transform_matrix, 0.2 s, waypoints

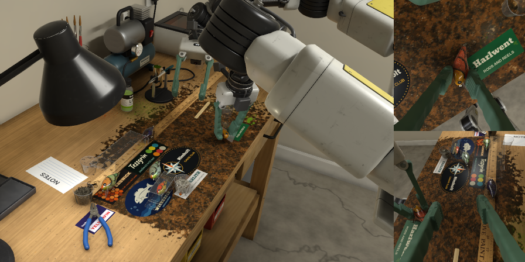R 680 -97 106, -24 78 -58, 96 30 -1, 58. L 549 -74 33, 15 -14 -98, -68 -73 1, 23. Camera 244 898 671, 31 -78 -54, -90 -42 9
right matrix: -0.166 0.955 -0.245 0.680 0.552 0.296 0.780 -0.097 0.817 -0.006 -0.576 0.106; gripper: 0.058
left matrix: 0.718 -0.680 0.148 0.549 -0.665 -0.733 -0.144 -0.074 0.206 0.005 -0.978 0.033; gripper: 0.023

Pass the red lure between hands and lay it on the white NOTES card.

right matrix: -0.166 0.955 -0.244 0.679 0.552 0.295 0.780 -0.098 0.817 -0.005 -0.576 0.106
left matrix: 0.686 -0.723 0.079 0.552 -0.719 -0.690 -0.084 -0.066 0.115 0.001 -0.993 0.062; gripper: 0.017
